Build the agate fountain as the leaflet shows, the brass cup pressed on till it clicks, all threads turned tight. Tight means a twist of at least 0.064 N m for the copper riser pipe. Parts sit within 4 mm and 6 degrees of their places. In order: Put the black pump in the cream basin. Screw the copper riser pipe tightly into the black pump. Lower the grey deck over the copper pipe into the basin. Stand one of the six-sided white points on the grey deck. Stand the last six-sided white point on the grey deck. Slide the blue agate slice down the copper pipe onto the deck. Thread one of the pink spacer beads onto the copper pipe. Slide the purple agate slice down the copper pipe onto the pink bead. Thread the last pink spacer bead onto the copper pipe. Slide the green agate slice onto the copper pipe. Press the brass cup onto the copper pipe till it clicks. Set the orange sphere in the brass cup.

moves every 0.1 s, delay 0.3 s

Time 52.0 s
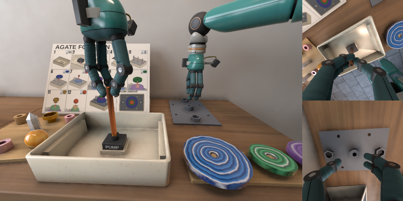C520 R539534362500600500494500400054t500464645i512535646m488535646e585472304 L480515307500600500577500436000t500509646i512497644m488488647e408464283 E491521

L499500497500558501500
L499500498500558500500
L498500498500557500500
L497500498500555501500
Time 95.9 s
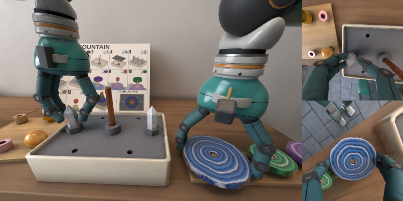C520 R529543295500600501416500554108t500438647i512563647m488563647e603473295 L457530307491600500600509496024t500521646i512480647m488480647e394474275 E491521

R500488500 L500490500t500511500i500488500m500489500
R499476501 L500478500i500489500
R498466501 L499468500
R496459501 L494466499500499500500e496473497
R488458503 L480477498500495499500e483473487
R477461506e477480513 L465494497500492498500e472486476
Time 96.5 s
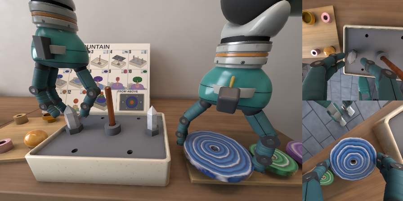C520 R529538295500600501416500554108t500438646i512563647m488563647e603470295 L457525307491600500600509496040t500529646i512472647m488472647e394472275 E491521

R464467508500500499500e464485519 L456512496500490497500
R455470511e455486520 L454521497500489497500
R452475511e451489518 L454527496500489497500
R452475512e451488514 L454527496500490497500e474510465
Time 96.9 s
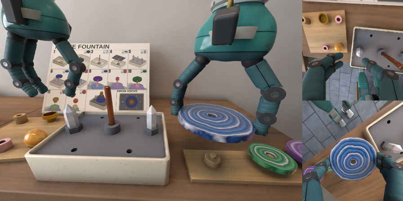C520 R524521297500600500416500554108t500438646i512563647m488563647e598461298 L449515306493600500600507502045t500532646i512469647m488469647e387462270 E491521

R452476511e452488510 L457525496500491497500e478510468
R452476511e452487506 L462523497500491498500
R454479511 L472520498500493499500
R458484510501500501500 L484515499501496499500
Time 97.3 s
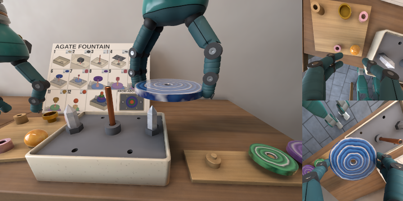C520 R504509301501600500416500554108t500438646i512563647m488563647e578455305 L429526305498600499598502518046t500532646i512469647m488469647e374466255 E491521

R469499507 L494510499
R479511505
R490518503
R497518501
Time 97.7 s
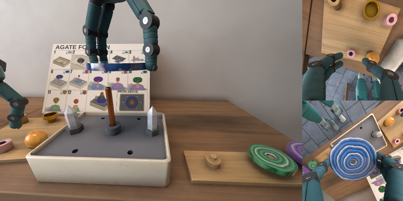C520 R484501305501600500416501554108t500438646i512563647m488563647e558451307 L417535304501600499596499529046t500532646i512469647m488469647e369468246 E491521

R500511500 L500500500
R500504500
hold
hold
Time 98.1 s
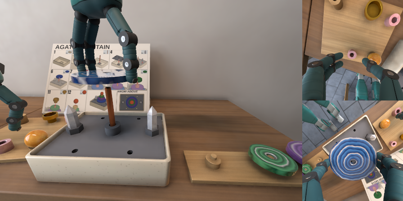C520 R478507307500600500416500554108t500438646i512563647m488563647e552455307 L416536304501600499596499529046t500532646i512469647m488469647e369468245 E491521

hold
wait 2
R499502498501500500500
R499505497
R500506498
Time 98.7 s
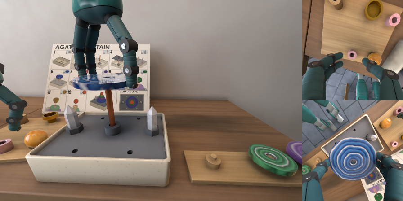C520 R478508307500600500416500554108t500438646i512563647m488563647e552456307 L416536304501600499596499529046t500532646i512469647m488469647e369468245 E491521

R500505500
R500506500
R500509500
R500517500
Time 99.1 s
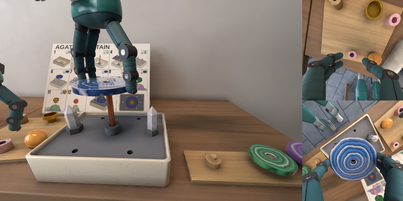C520 R478510306500600501416499554108t500438646i512563647m488563647e552457308 L416536304501600499596499529046t500532646i512469647m488469647e369468245 E491521

R500526500e500511501 L500501500t500496500i500504500m500504500
R501531500e500513501 L500507500t500495499i500504499m500504499
R500530500 L500513499499500500500t500497500i500503500m500503500
R500524500 L500517499t500494499i500505499m500505499
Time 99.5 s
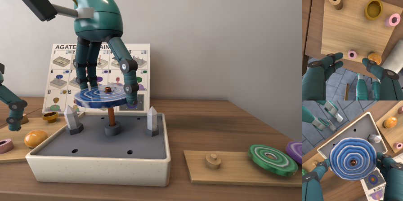C520 R477517306500600501416499554108t500438646i512563647m488563647e552459308 L416536304501600499596499529045t500532646i512469647m488469647e369468245 E491521

R500516499 L500517500t500500501i500500501m500500501
R500510499 L500515500t500501500i500500501
R500508500 L500512500i500499500m500499500
L500508499
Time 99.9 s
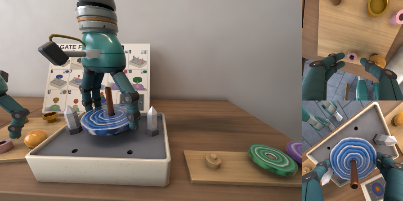C520 R478529306500600501416500554108t500438646i512563647m488563647e552466308 L416542304501600498596500529035t500526645i512474646m488474646e369471246 E491521

hold
L500500500
hold
R500500500t500514502i500488502m500488502 Lt500496500i500504500m500504500
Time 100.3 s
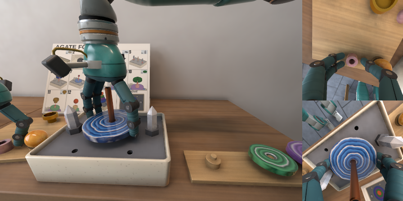C520 R478532306500600501416499554108t500438646i512563647m488563647e552468308 L416546303501600498596500529037t500528645i512473647m488473646e370473246 E491521

Rt500505501i500496501m500496501 Lt500489500i500512500m500511500
Rt500499500i500501500m500501500 Lt500489500m500511500
Rt500498500i500502500m500502500 Lt500499500i500501500m500501500
Rt500497500i500503500m500503500 Lt500496498i500503499m500503499
Rt500497500i500504500m500504500 Lt500491496i500506497m500506497
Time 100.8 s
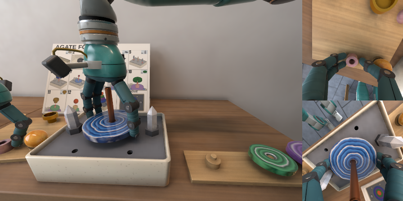C520 R477532306500600501416499554109t500437646i512563647m488564647e552468308 L416546304501600498596500529025t500522645i512480647m488479646e370473246 E491521

Rt500496500i500502500m500502500 Lt500487496i500509497m500509497
Ri500501500m500501500 Lt500489496i500509497
Rt500498500i500501500 Li500509497m500509497
Rm500501500
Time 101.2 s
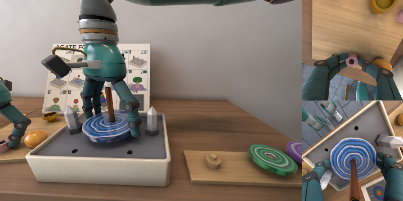C520 R477532306500600501416499554117t500433646i512568647m488568647e552468308 L416546304501600498596500529020t500519644i512482646m488482646e370473246 E491521

hold
hold
Rt500499499
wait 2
R500490500 L500489500
R501479500t500505500i500497500m500496500 L501478500
R506469501i500496500 L506469501
R514468503i500496500m500496500 L514466501500501500500
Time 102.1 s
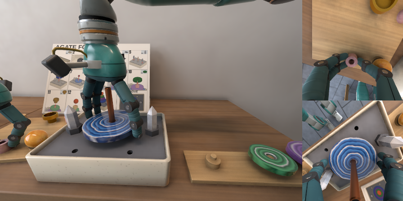C520 R477532306500600501416499554122t500430645i512569647m488569647e552468308 L416546304501600498596500529019t500518644i512482646m488482646e370473246 E491521

R528478507500502500500t500500501i500499500m500499500 L526466501500504501500
R541492510500505500500t500505502i500497501m500496501 L537471502500506501500
R548501511500505500500t500500501i500499500m500499500e546497496 L544475503500507501500
R549506509499505500500t500505501i500495501m500495501e547498493 L546477502500507500500
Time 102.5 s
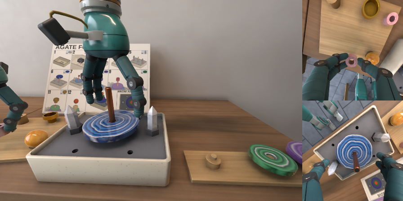C520 R481520307500600502416499554113t500435645i512565647m488565647e555462308 L419534304501600499596499528019t500518644i512482646m488482646e370469247 E491521

R550508505499505499500t500499498i500500499m500501499 L546478502500507500500
R550509501499505499500t500503500i500498500m500498500 L547479502500508500500e528493532
R550508498500505500500t500497499i500502499m500502499 L547478503500508500500
R551509495500505500500t500498499 L547478502500507501500
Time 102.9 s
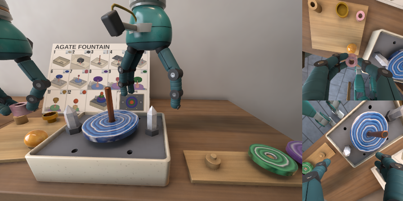C520 R500519311500600502420499560109t500436647i512563647m488562647e575460306 L437522305499600499598501518019t500518644i512482646m488482646e377467259 E491521

R550509493500505500500t500498499 L547478502500507500500
R549509493499505500500 L546479502500507500500
R549508492499505500500 L542482502500507500500
R549508490500505500500 L536486502500506500500e531484515
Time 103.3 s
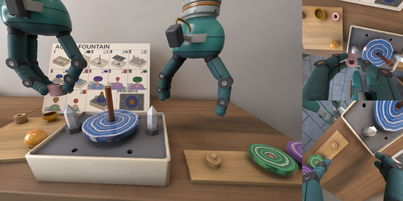C520 R522522311500600502425499566110t500436646i512563647m488563647e596461299 L457512305498600499600502507019t500518644i512482646m488482646e391463273 E491521

R549508488500505500500 L524498501500504500500e519484508
R548508486499505500500 L512508500e510494504
R547509483499505500500 L504509500
R546507482500505500500
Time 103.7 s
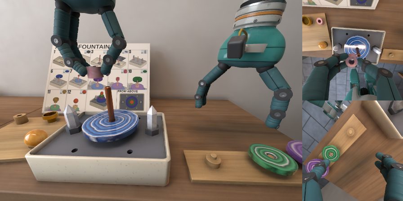C520 R544526307500600501430499572111t500435645i512563647m488563647e615459285 L475504306498600499600502497019t500518644i512482646m488482646e406458282 E491521

R543507481500504500500
R538507482500504500500
R529505485499503499500
R519503489499502499500
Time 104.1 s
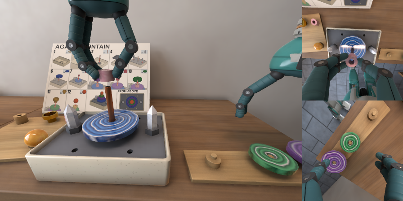C520 R565530300500600501436499577111t500435645i512563647m488563647e629453265 L479507306498600499600502495019t500518644i512482646m488482646e409457283 E491521

R509502495500501500500
R503501499
hold
R500500500
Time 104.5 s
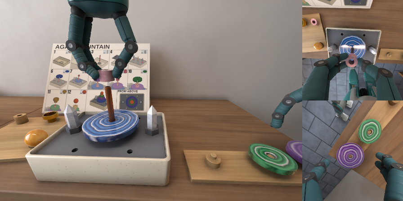C520 R579532294501600500439500579111t500435645i512563647m488563647e633447250 L479507306498600500600502495019t500518644i512482646m488482646e409457283 E491521

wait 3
L500504500
L500508499
L500508499
L500506500
L500505500
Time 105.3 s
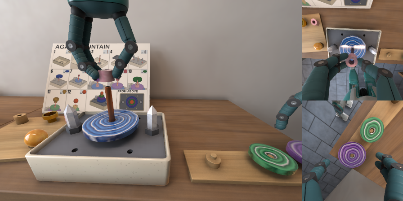C520 R579532293501600501439500579111t500435645i512563647m488563647e633446249 L479507306498600500600502495019t500518644i512482646m488482646e409457283 E491521

L500507500
L500514500
R500501500t500504500i500496500m500496500 L500521500
R501508500t500505501i500497501m500497501 L500528500500500501500
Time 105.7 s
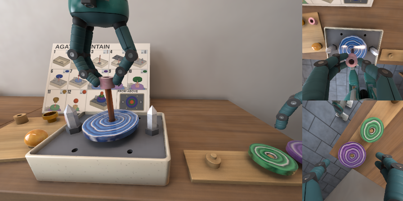C520 R579532293501600501439500579111t500435645i512563647m488563647e633446249 L479510306498600499600502495019t500518644i512482646m488482646e409459283 E491521

R502514500499500499500t500503500i500497500m500497500 L500530500
R502517500t500503501i500498501m500497501 L500524500
R501517500t500508501i500494501m500494501 L500516500
R501516500t500499500i500499500m500499500 L500512500
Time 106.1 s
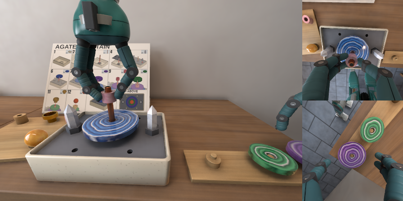C520 R579534293501600501439500579106t500438646i512561647m488561647e633447250 L479519306497600500600503495019t500518644i512482646m488482646e408464284 E491521

R500513500t500504500i500496500m500496500 L500509500
R500508500500501500500t500496499i500502499m500503499 L500505500
hold
hold
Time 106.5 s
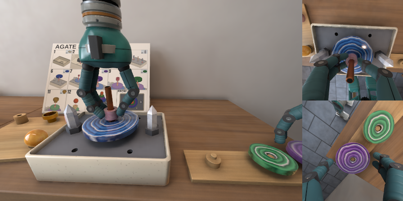C520 R580541293501600500439501579096t500443647i512557648m488557648e633450253 L479527306497600500600503495019t500518644i512482646m488482646e408469284 E491521

hold
Rt500510500i500492500m500492500 Lt500495499i500505499m500504499
Rt500513500i500488500m500488500 Lt500501500i500501500m500501500
Ri500489500m500488500 Lt500501500i500498500m500498500
Rt500499500i500501500m500500501 Lt500502500i500497500m500497500
